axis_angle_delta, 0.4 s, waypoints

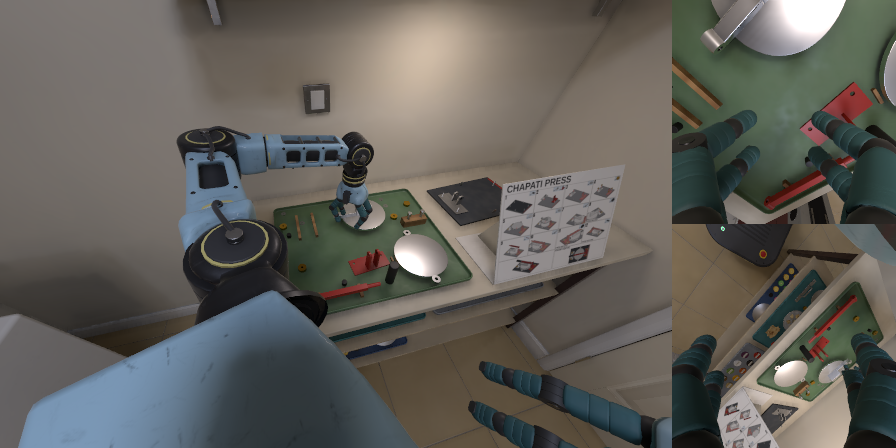R 263 -25 1157, 0 39 -92, -48 81 34, 112, tips 19 -66 131, 19 66 131, -19 66 131, -19 -66 131. L 375 474 956, -3 -1 -100, 54 -84 -1, 46, tips 18 31 131, 19 -31 131, -19 -31 131, -19 31 131. Base. Head 60 46. Camera 93 72 1435, 35 60 -72, 87 -50 0

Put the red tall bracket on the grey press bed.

right position: 0.0 0.0 0.0; thumb: 0.0 0.0 0.0; index: 0.0 0.0 0.0; middle: 0.0 0.0 0.0; ring: 0.0 0.0 0.0
left position: -0.4 -9.4 1.5; rotation: -0.01 -0.04 -1.00 36.6; gripper: 4.6; thumb: 0.0 0.0 0.0; index: 0.0 0.0 0.0; middle: 0.0 0.0 0.0; ring: 0.0 0.0 0.0
base: 0.0 0.0 0.0
